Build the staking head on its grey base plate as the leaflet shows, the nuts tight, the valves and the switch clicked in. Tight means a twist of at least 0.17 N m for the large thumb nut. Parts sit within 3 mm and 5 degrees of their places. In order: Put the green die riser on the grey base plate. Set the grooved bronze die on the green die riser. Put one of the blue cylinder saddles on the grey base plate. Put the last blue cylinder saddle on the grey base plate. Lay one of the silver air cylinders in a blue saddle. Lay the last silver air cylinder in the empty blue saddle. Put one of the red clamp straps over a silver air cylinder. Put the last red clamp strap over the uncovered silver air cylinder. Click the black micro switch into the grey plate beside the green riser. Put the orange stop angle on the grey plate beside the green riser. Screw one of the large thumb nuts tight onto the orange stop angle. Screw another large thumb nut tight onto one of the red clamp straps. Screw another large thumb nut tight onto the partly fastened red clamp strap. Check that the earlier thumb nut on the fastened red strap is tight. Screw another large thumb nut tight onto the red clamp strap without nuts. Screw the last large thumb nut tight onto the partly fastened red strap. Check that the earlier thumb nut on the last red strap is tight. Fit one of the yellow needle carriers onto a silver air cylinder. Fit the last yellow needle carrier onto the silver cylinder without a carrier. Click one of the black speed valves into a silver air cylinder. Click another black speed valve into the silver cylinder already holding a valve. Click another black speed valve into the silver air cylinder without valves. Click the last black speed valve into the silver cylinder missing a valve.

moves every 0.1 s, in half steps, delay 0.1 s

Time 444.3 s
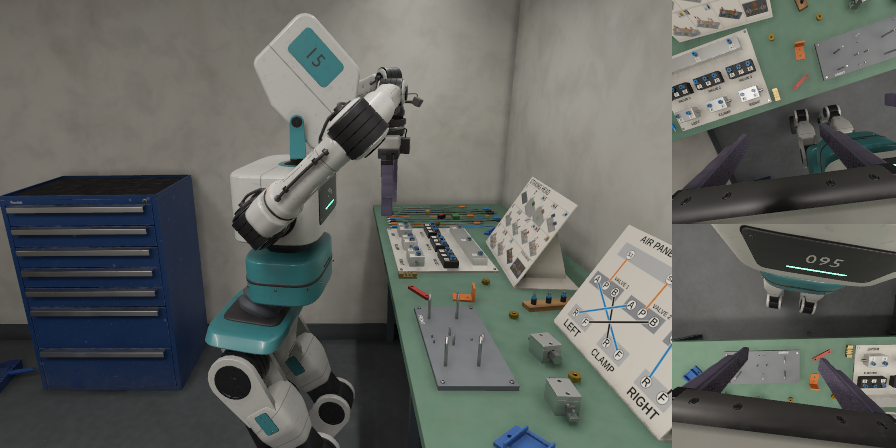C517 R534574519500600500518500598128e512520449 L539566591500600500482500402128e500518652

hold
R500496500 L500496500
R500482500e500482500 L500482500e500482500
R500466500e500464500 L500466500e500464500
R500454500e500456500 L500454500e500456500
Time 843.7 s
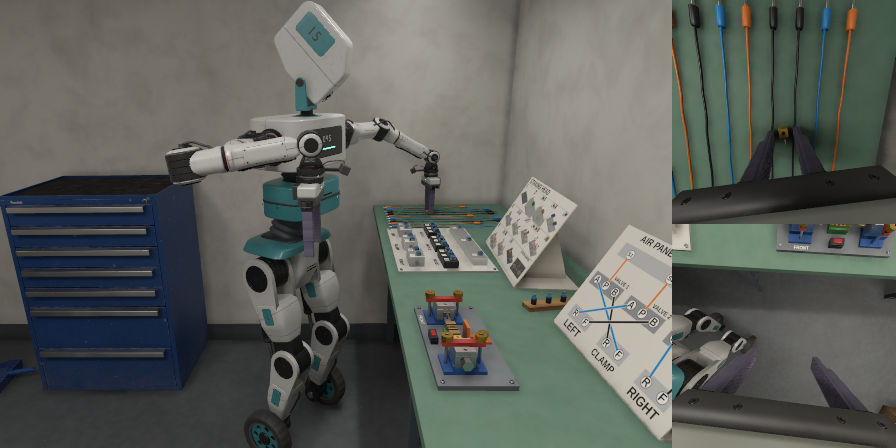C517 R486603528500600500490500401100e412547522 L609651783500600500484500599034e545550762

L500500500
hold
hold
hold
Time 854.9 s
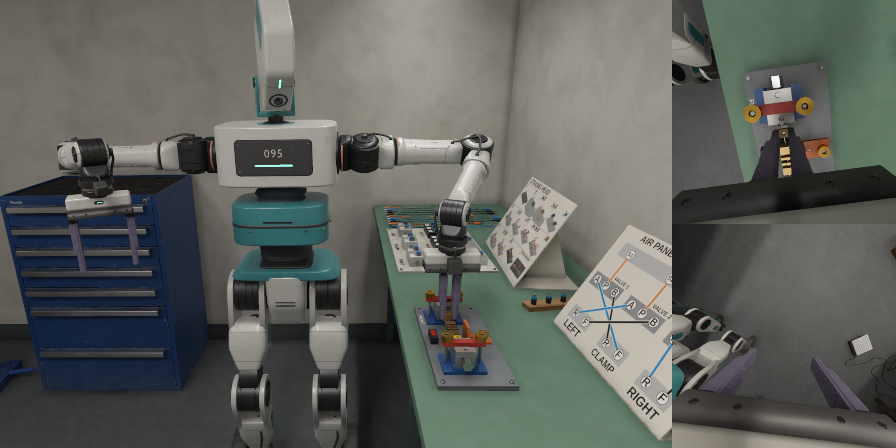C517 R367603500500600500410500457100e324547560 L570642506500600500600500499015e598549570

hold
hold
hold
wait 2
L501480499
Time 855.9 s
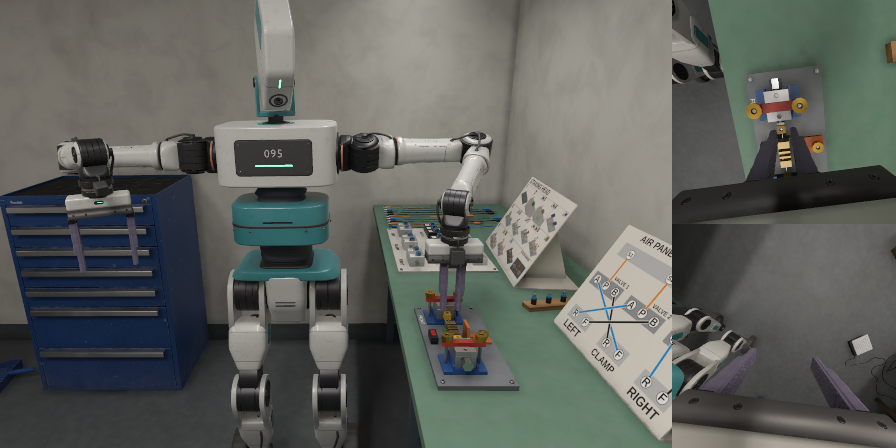C517 R367603500500600500410500457100e324547560 L572634507501600500600499503024e598546574

L600478546501460501500e489484568
L607496547500458500500e488484558
L609502549501458499500e488486549
L607506547500458500500e490490536
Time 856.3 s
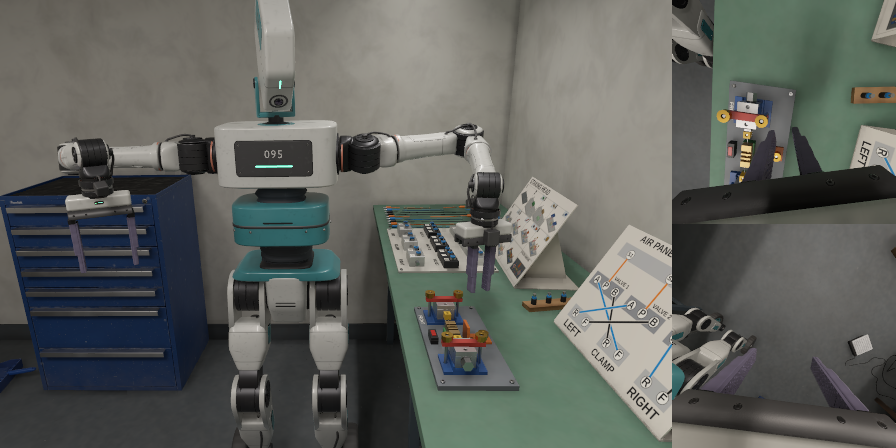C517 R367603500500600500410500457100e324547560 L593628516500600500595500531030e596542589

L610508550500458500500e491492531
L609506549500458497500e494496520
L609506549501460499500
L607506547501460499500
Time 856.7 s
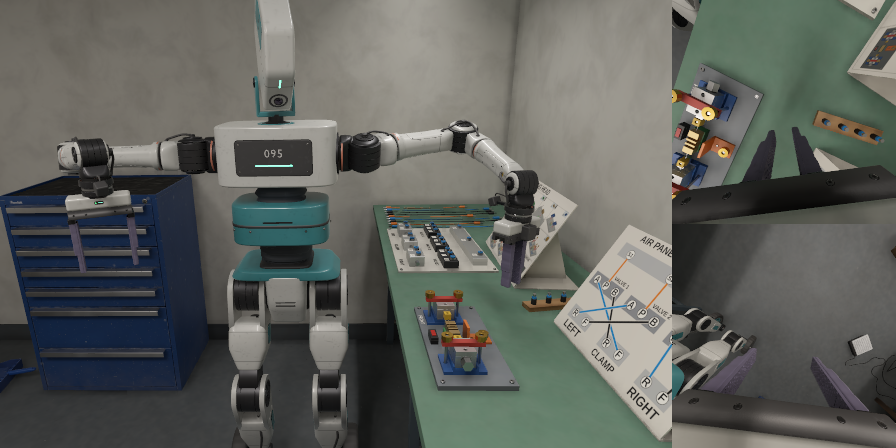C517 R367603500500600500410500457100e324547560 L617629527499600500580501560030e594541596

L605508547500460497500
L591512541500464497500
L572516533499472499500
L549518520500482500500
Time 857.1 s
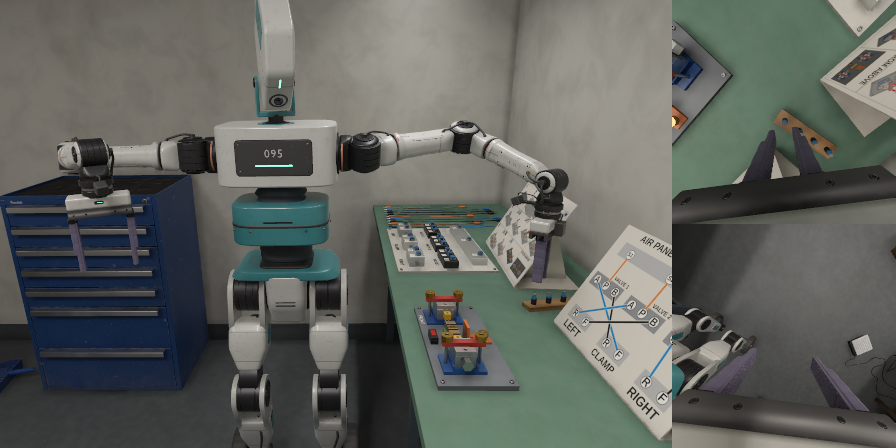C517 R367603500500600500410500457100e324547560 L639631537499600500559500581030e595541594

L527518511501490499500
L511510503
hold
L500500500
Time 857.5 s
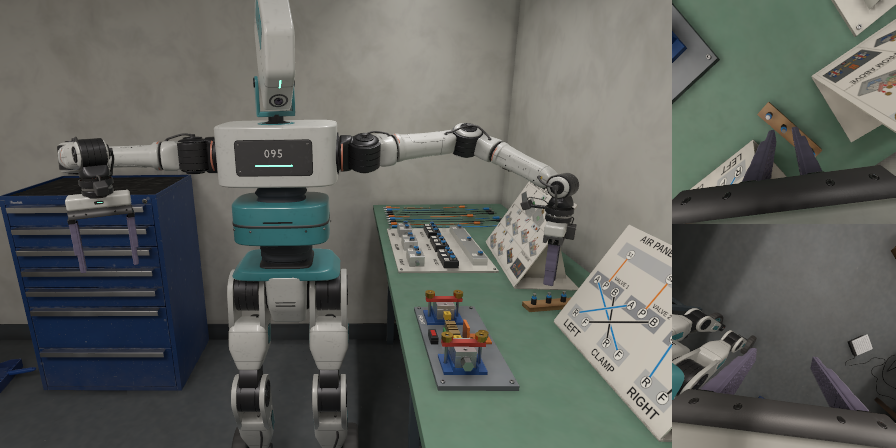C517 R367603500500600500410500457100e324547560 L647634541499600500551500586030e596543590

hold
hold
hold
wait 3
L499518499e500510500
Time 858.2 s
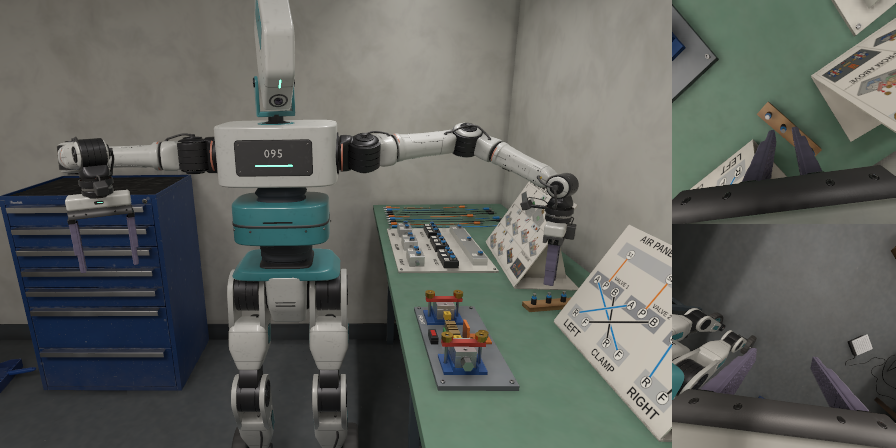C517 R367603500500600500410500457100e324547560 L647634541500600500552500586030e596543590

L497536497500498500500
L497550497
L499554499
L501544501
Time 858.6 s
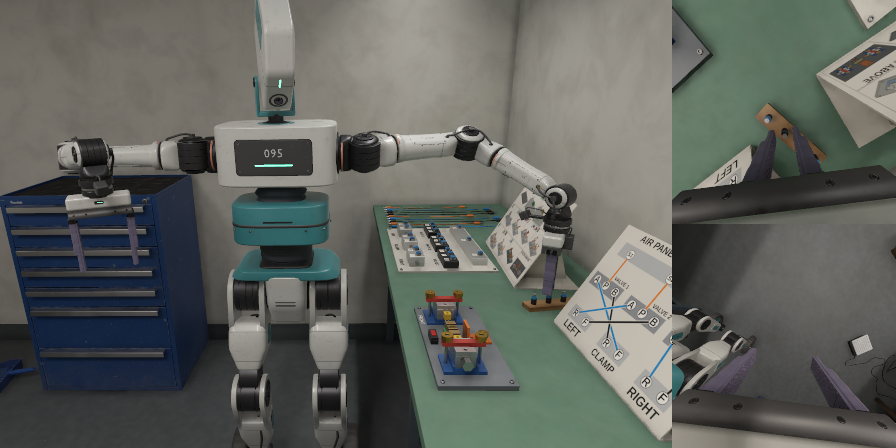C517 R367603500500600500410500457100e324547560 L646643540500600500551500586030e596545588

L501532501
L500516500
hold
hold
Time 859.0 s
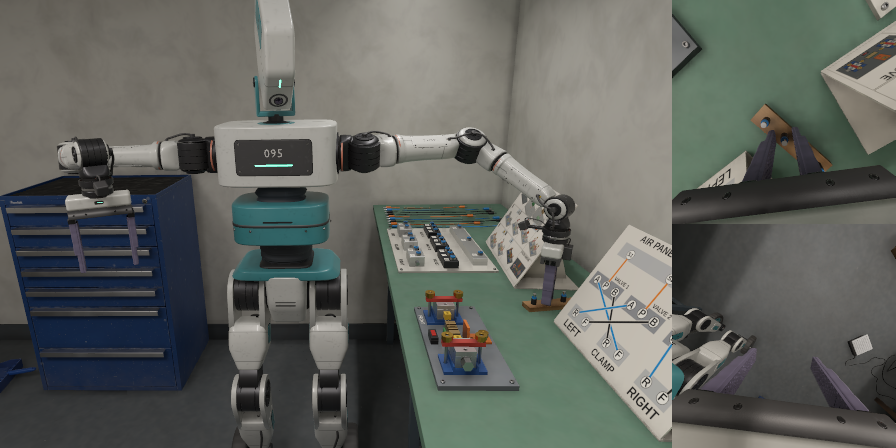C517 R367603500500600500410500457100e324547560 L646649540500600500551500586030e597546585

L500500500500500500470
hold
L500500500
hold
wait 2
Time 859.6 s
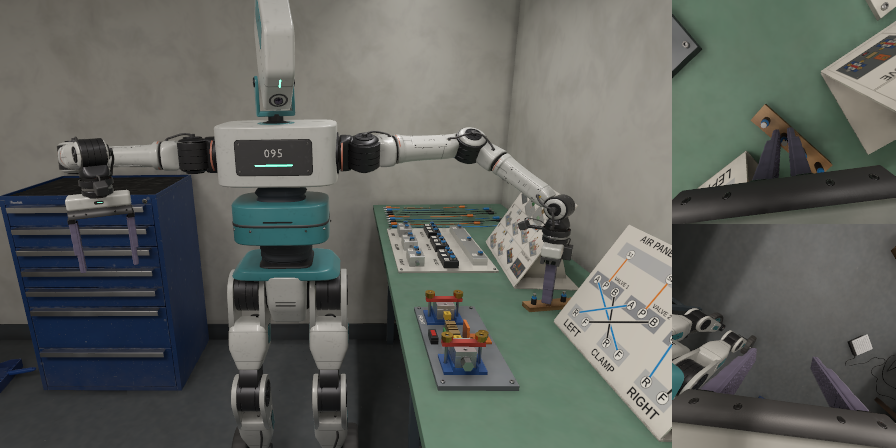C517 R367603500500600500410500457100e324547560 L646648540500600500551500586013e597546585

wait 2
L500482500
L497462497
L485442487500506500500
L466432472500514500500
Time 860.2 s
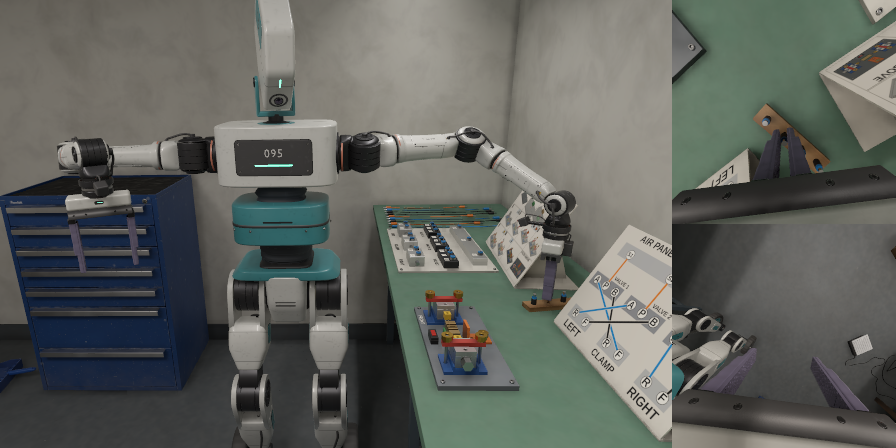C517 R367603500500600500410500457100e324547560 L646644540500600500551500586013e597545587

L444446451500522500500e495492518
L424468434500530500500e501504499
L416484425501534501500
L415488426500534503500
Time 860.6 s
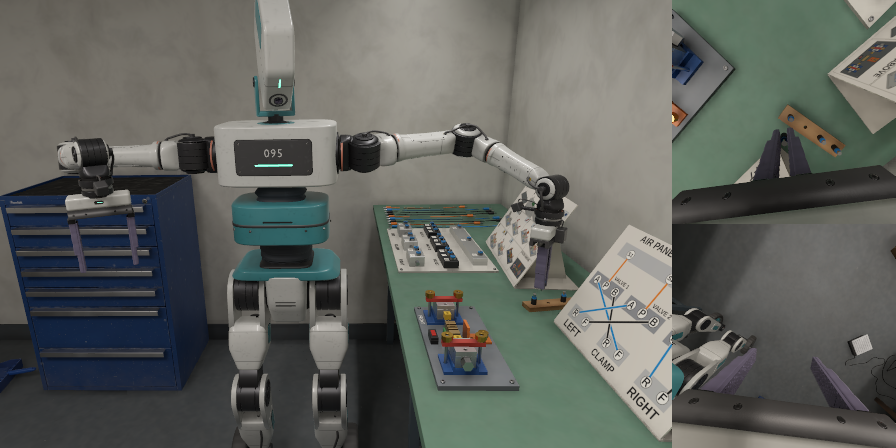C517 R367603500500600500410500457100e324547560 L634633530501600500564500577013e596543591

L415488426499532501500
L413488425499532501500
L415490424500534500500
L415490426501534501500
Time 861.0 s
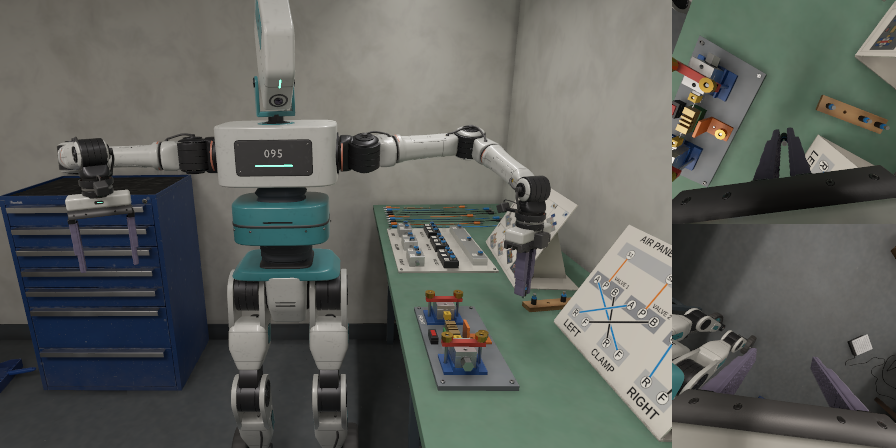C517 R367603500500600500410500457100e324547560 L616630513500600500581500558013e597544584

L415490426501532501500
L415488426499532501500
L416488425499534501500
L416488425500534500500
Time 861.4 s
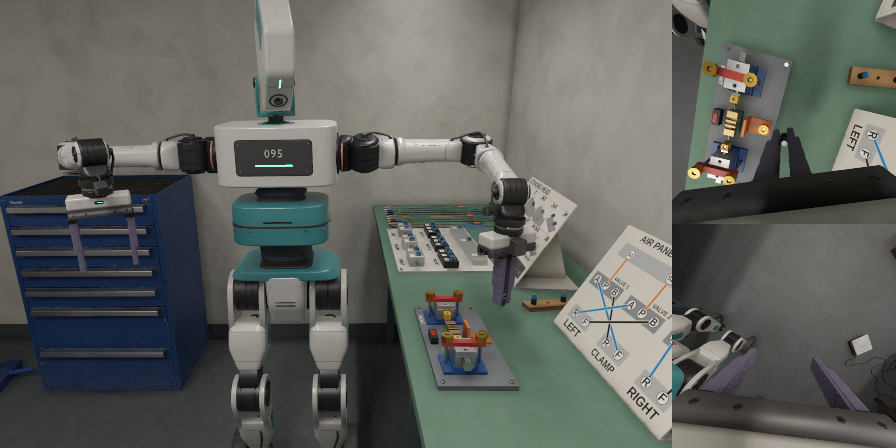C517 R367603500500600500410500457100e324547560 L597628497500600500593500536013e598548571

L418490427500532500500
L420490429499530501500
L430496440499526501500e483508429
L444504451499522501500
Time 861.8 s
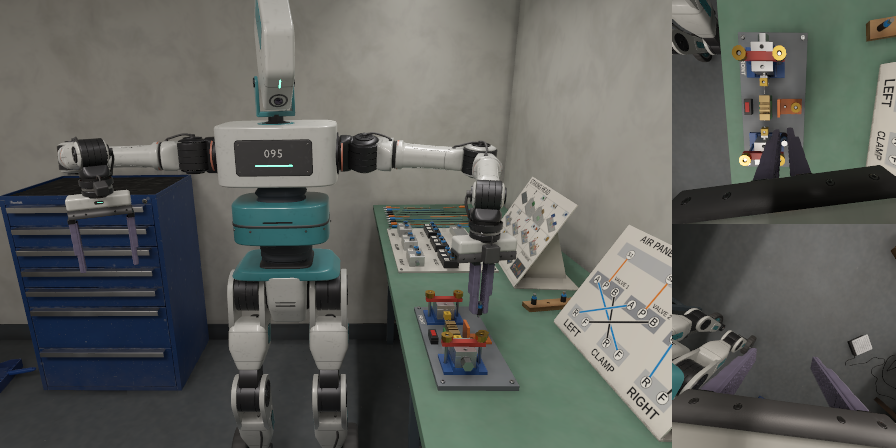C517 R367603500500600500410500457100e324547560 L578625481500600500599500511013e596552554

L463510466499516501500
L478514482500508500500
L490510493
hold
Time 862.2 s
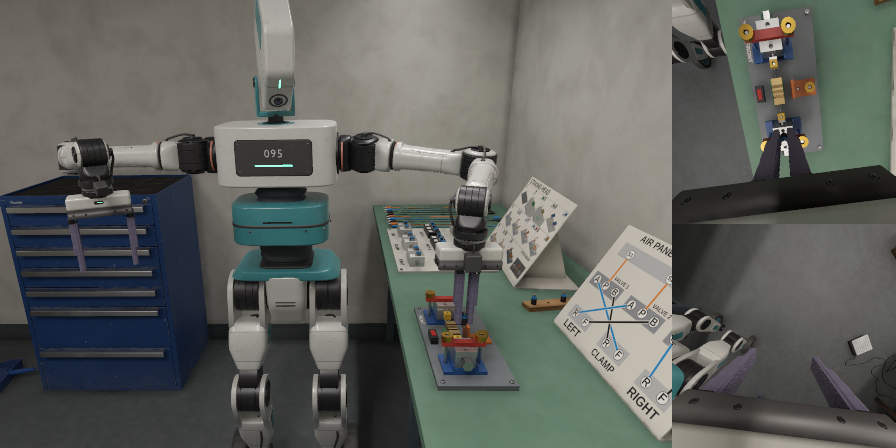C517 R367603500500600500410500457100e324547560 L570627473500600500600500499013e593554544

hold
hold
L500500500500502500500
hold
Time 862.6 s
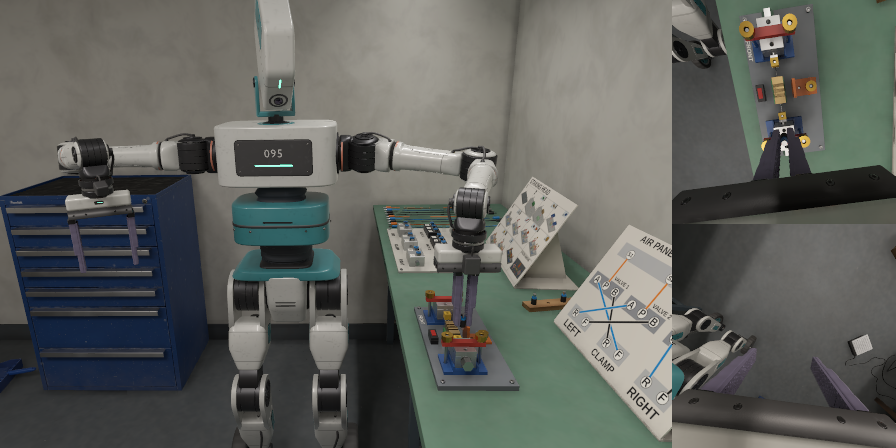C517 R367603500500600500410500457100e324547560 L569628473500600500600500499013e593554544

hold
L500514500500498500500
L500528500501498499500
L500532500
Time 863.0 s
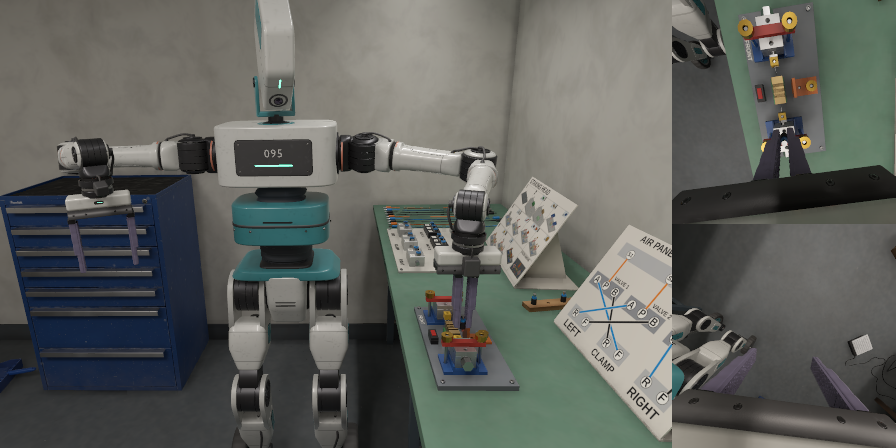C517 R367603500500600500410500457100e324547560 L569630473500600500600500499013e593554544

L500528500
L500524500
L500522500
L500528500
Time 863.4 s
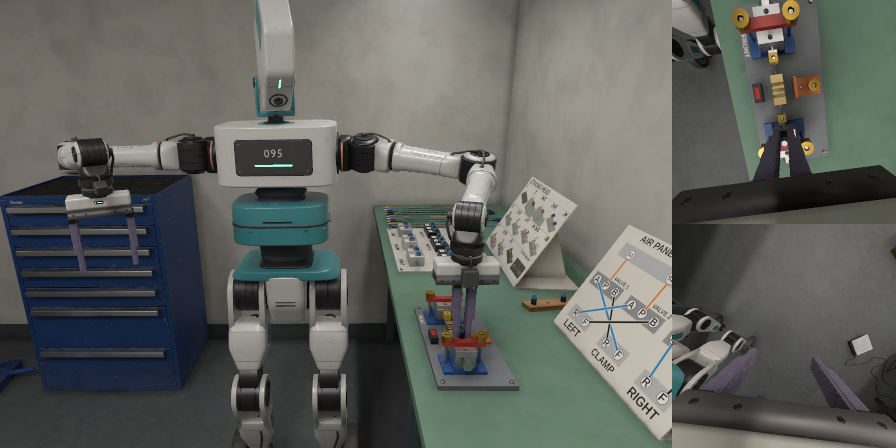C517 R367603500500600500410500457100e324547560 L569635472500600500600500499013e592556543

L500536500
L500534500
hold
hold
L501518501
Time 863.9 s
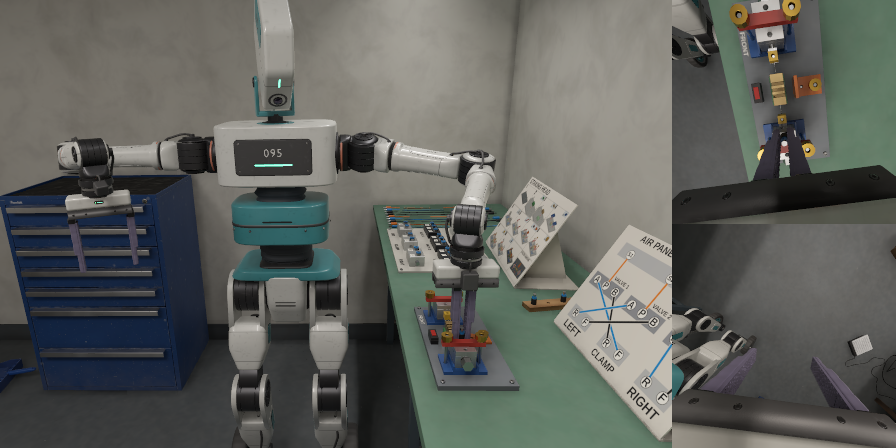C517 R367603500500600500410500457100e324547560 L569636472501600500600499499013e592556542

L500510500
L500504500
L500498500
hold
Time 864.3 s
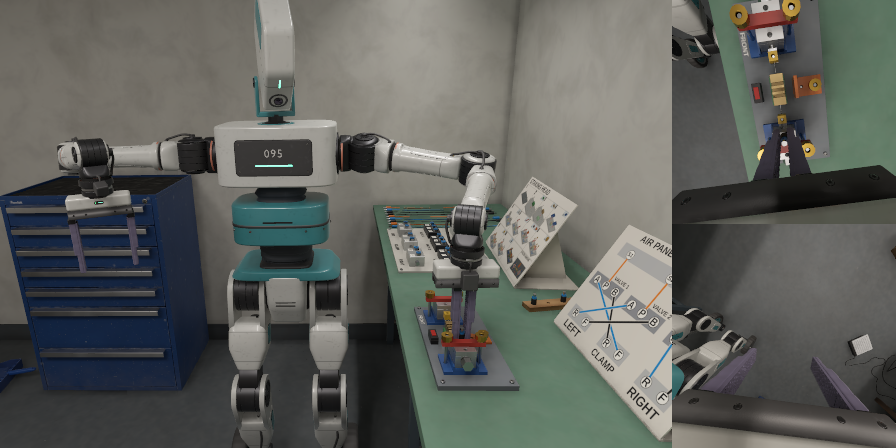C517 R367603500500600500410500457100e324547560 L569636472501600501600499499013e592556542

L500496500
hold
hold
L500496500500500500510
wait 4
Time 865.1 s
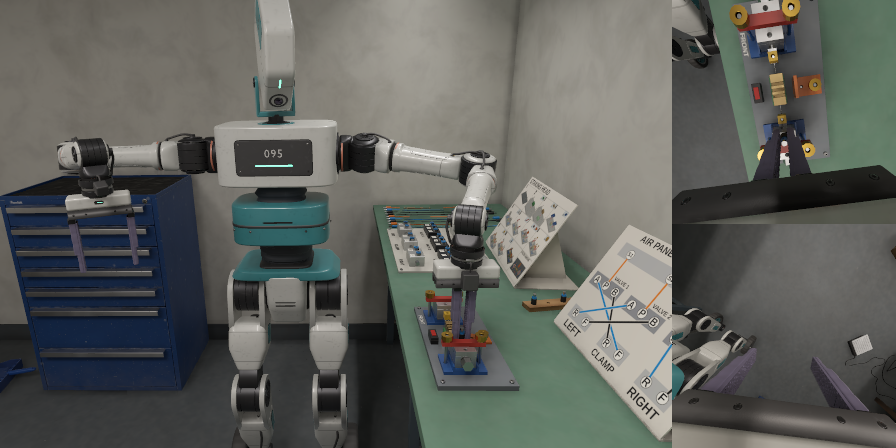C517 R367603500500600500410500457100e324547560 L569636472500600501600500499013e592556543

hold
hold
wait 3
L499502501
hold
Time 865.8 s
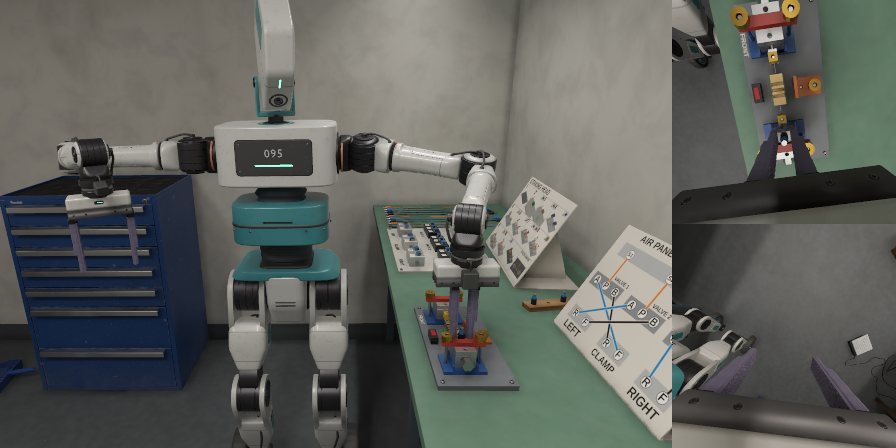C517 R367603500500600500410500457100e324547560 L569636472500600501600500499023e592556543

hold
hold
L500480500
L504458502500502500500
L521440516500510500500
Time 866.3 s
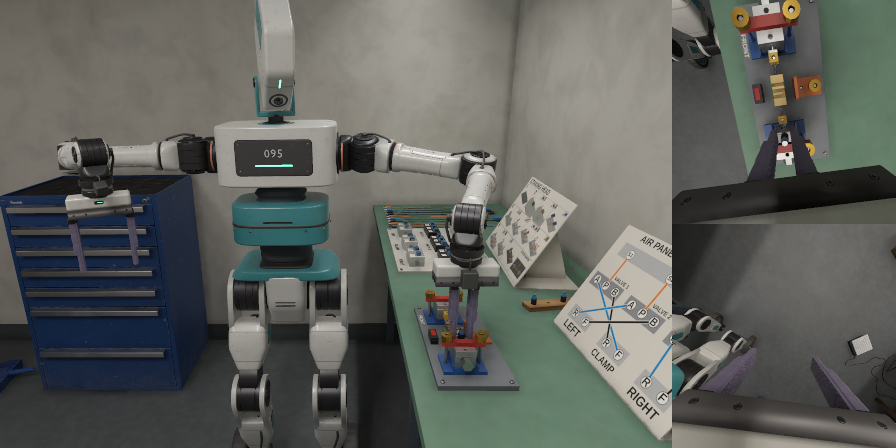C517 R367603500500600500410500457100e324547560 L569634473500600501600500499023e592556543

L543436534500522500508
L569458553500536500500
L588490568501544501500
L595508575501548501500
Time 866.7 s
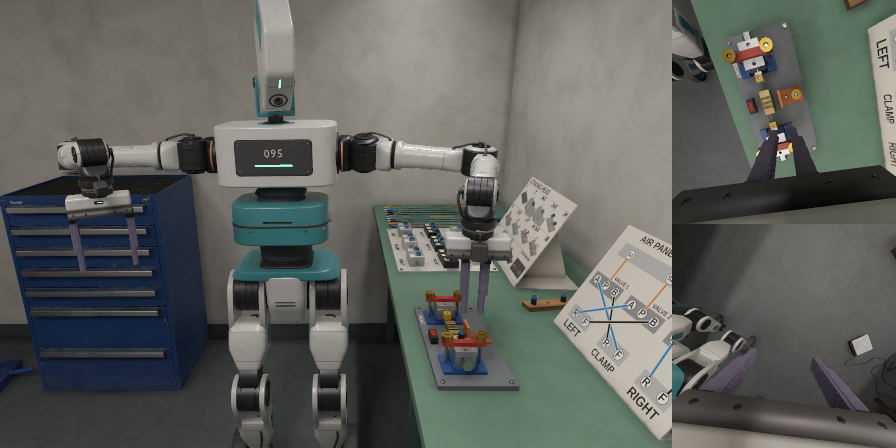C517 R367603500500600500410500457100e324547560 L578622480501600500598499483023e596552552

L597510574500550500500
L597510574500550500500
L597510574500550500500
L595512575500550500500
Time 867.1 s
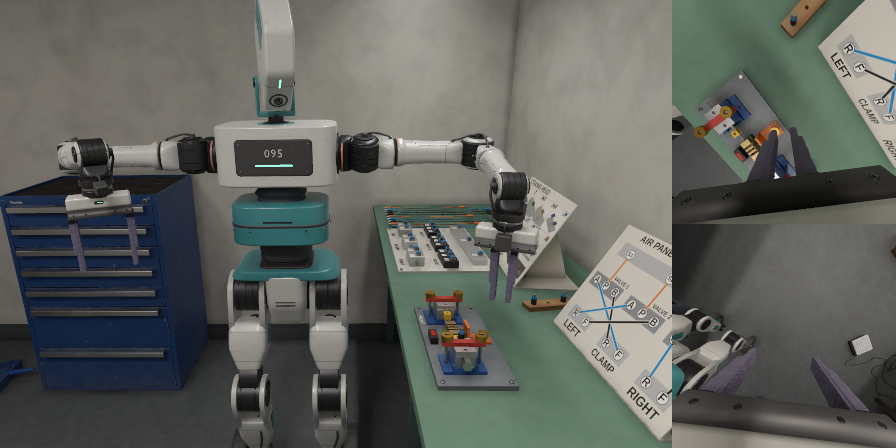C517 R367603500500600500410500457100e324547560 L599624496500600500586500448023e598548571

L598512575501550499500e497490555
L598512575501550499500e496498545
L597510574500550500500
L597510574500552500500
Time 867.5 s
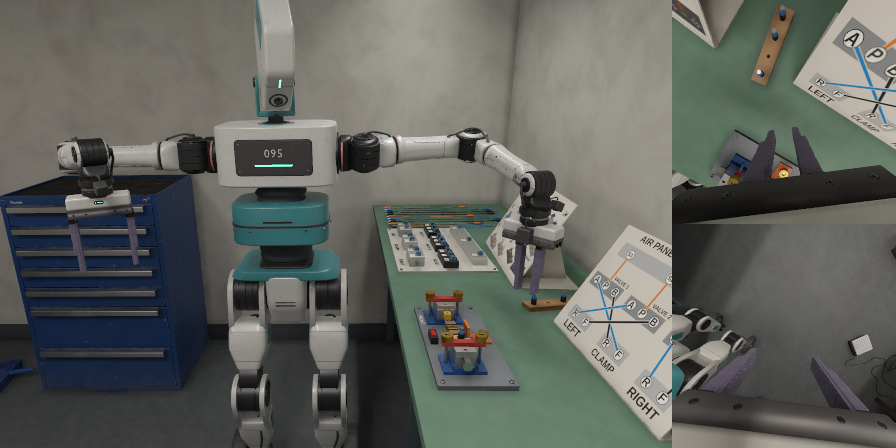C517 R367603500500600500410500457100e324547560 L621627513500600500560500420031e598545583

L597510574501552499500
L595512572501550499500
L591512571499548499500
L580514562499542499500
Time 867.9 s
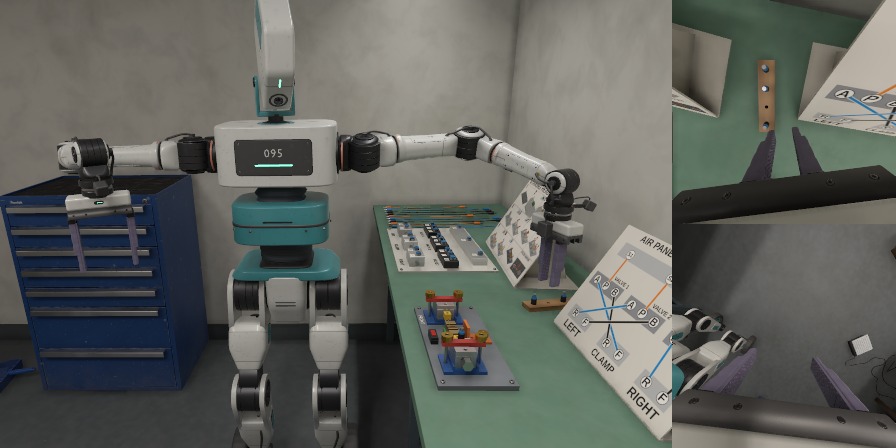C517 R367603500500600500410500457100e324547560 L639629527500600500531501405031e597544586

L566518550501534499500
L543520531501524499500
L525518518500514497500
L510512507
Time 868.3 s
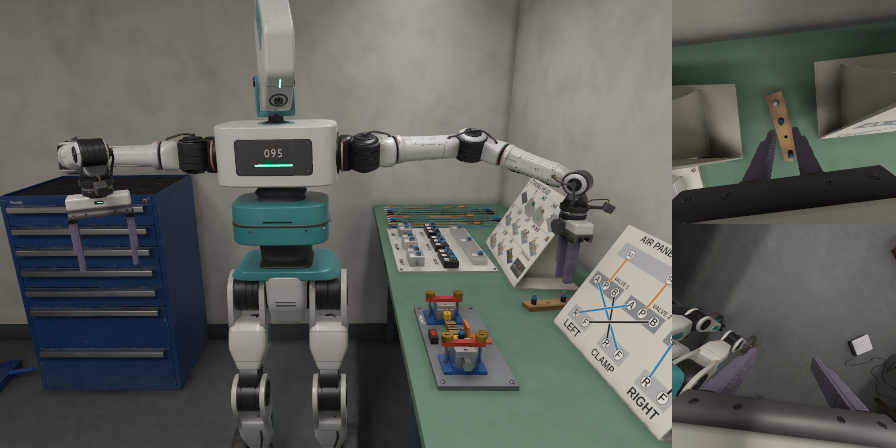C517 R367603500500600500410500457100e324547560 L656633540499600500501500400031e598546583

L503504503
hold
L501500499500500500500
hold
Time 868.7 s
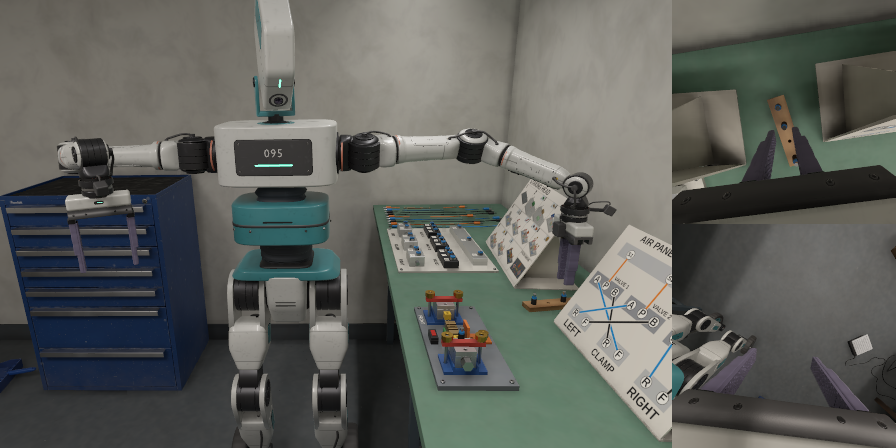C517 R367603500500600500410500457100e324547560 L658634541500600500498500400031e598546582

hold
hold
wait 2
L497516500
L494536500
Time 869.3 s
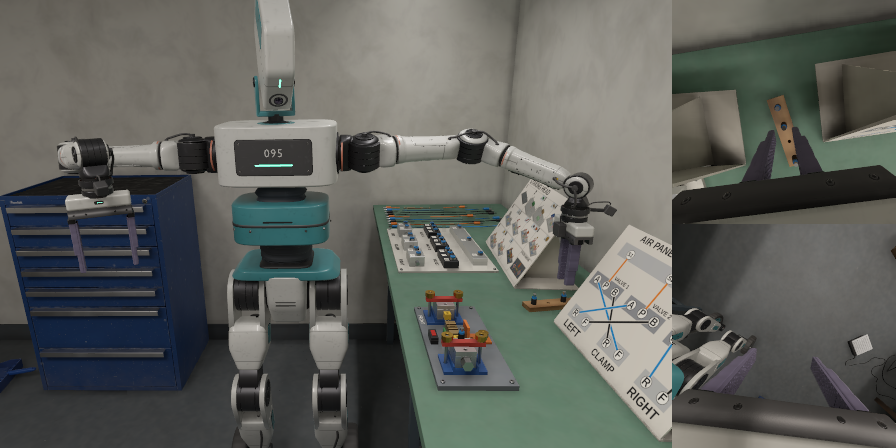C517 R367603500500600500410500457100e324547560 L658635541500600500498500400031e598546582

L494550500
L497554500
L500544500
L501530499500502500500
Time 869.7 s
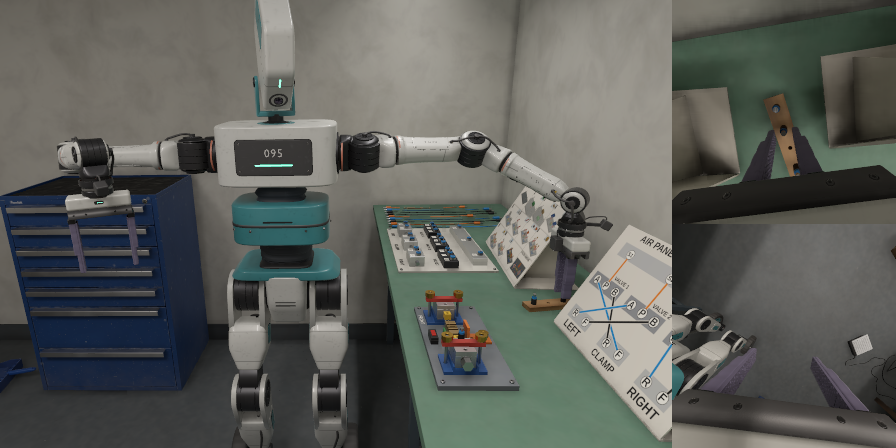C517 R367603500500600500410500457100e324547560 L657646541500600500498500400031e598548578

L501516501
hold
hold
L500498500500500500469
hold
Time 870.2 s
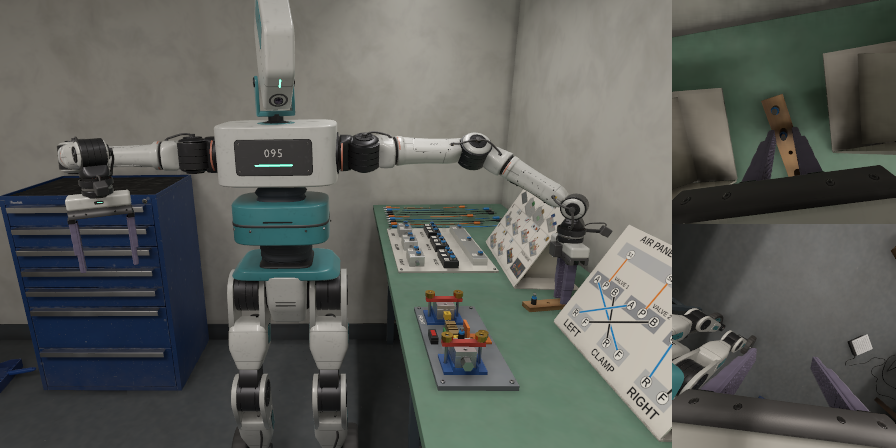C517 R367603500500600500410500457100e324547560 L657648541500600500497500400031e598549576

L500500500
hold
hold
hold
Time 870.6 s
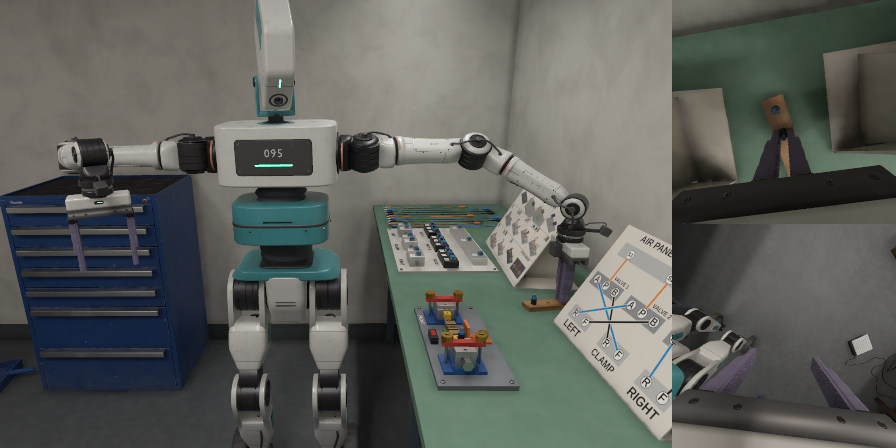C517 R367603500500600500410500457100e324547560 L657648541500600500497500400013e598549576

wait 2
L500480500
L497458497500498500500e499494528
L486434488500492500500e497492541
L471420475500486500500
